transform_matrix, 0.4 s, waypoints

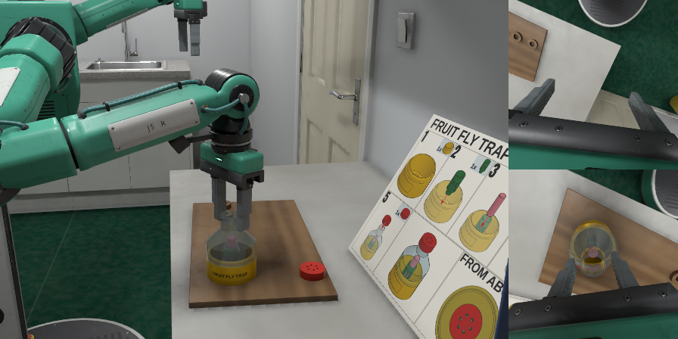R 351 -610 118, -1 1 -100, -34 94 1, 52. L 417 -82 349, 0 0 -100, 0 100 0, 110. Camera 108 -1362 461, 34 89 -31, 94 -35 0
right matrix: -0.940 -0.341 -0.006 0.351 -0.341 0.940 0.006 -0.610 0.004 0.008 -1.000 0.118; gripper: 0.052
left matrix: -1.000 0.000 -0.003 0.417 0.000 1.000 0.002 -0.082 0.003 0.002 -1.000 0.349; gripper: 0.110

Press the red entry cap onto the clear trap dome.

right matrix: -0.940 -0.341 -0.004 0.381 -0.341 0.940 0.005 -0.622 0.002 0.006 -1.000 0.145; gripper: 0.068
left matrix: -1.000 0.001 -0.003 0.417 0.001 1.000 0.002 -0.082 0.003 0.002 -1.000 0.349
